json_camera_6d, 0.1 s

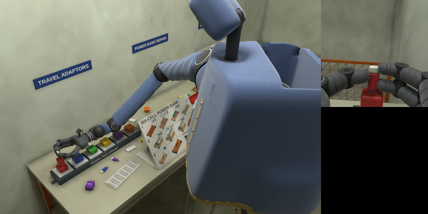R -539 246 1442, -68 40 -62, -73 -35 58, 12, tips 0 -19 158, 15 15 160, -15 16 159. Base. Camera 1134, -1 -84 -54
{"arm": {"position": [-0.539, 0.246, 1.442], "rotation": [-0.012, -0.846, -0.533, -0.732, -0.355, 0.581], "gripper": 0.012, "thumb": [0.000, -0.019, 0.158], "index": [0.015, 0.015, 0.160], "middle": [-0.015, 0.016, 0.159]}, "base": [0.000, 0.000, 0.000]}

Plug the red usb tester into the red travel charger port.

{"arm": {"position": [-0.538, 0.251, 1.446], "rotation": [-0.013, -0.846, -0.533, -0.732, -0.355, 0.581], "gripper": 0.000, "thumb": [0.000, 0.000, 0.147], "index": [0.015, -0.001, 0.150], "middle": [-0.015, 0.000, 0.150]}, "base": [0.000, 0.000, -0.001]}
